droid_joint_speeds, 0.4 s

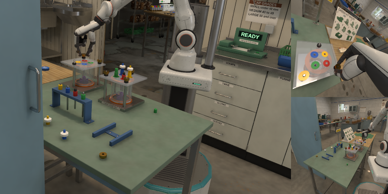R joints 85 12 117 33 22 -60, 173 -569 176, -1 -1 -100, 43 -90 0, 10, tips 21 44 177, 22 88 179, 10 63 99, -14 59 88, -31 57 80. Torso joints 540. Base. Camera 1745 92 611, -92 -16 -37, -21 97 11

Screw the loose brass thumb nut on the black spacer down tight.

[0.00, 0.00, 0.00, 0.00, 0.00, 0.00, 0.89, -0.031, -0.017, 0.002, 0.022, 0.015, 0.001, 0.000, 0.000, 0.000, 0.000, 0.000, 0.000, 0.000, 0.000, 0.000, 0.000, 0.000, 0.000, 0.000]
